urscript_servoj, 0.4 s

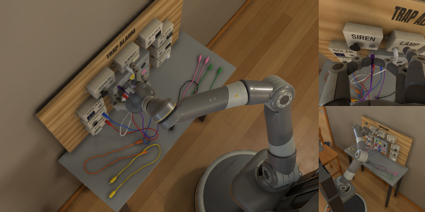R joints 27 36 93 88 118 -83 -4, 697 279 354, 82 2 -58, 11 -99 12, 5, tips 0 -13 160, 30 94 176, 0 15 161, -30 94 176. Torso joints 497. Base. Camera 234 574 1490, 26 -28 -92, -70 -71 3
servoj([0.4729, 0.6225, 1.6210, 1.5355, 2.0511, -1.4526, -0.0663])
rq_move(247)
set_thumb([0.000, -0.013, 0.160])
set_index([0.030, 0.094, 0.176])
set_middle([0.000, 0.015, 0.161])
set_ring([-0.030, 0.094, 0.176])
set_torso([0.497])
set_base([0.000, 0.000, 0.0000])

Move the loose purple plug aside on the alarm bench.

servoj([0.4500, 0.6507, 1.5928, 1.5160, 2.0122, -1.4260, -0.0855])
rq_move(255)
set_thumb([0.000, 0.003, 0.148])
set_index([0.030, 0.092, 0.177])
set_middle([0.000, -0.011, 0.144])
set_ring([-0.030, 0.092, 0.177])
set_base([0.000, 0.000, 0.0003])
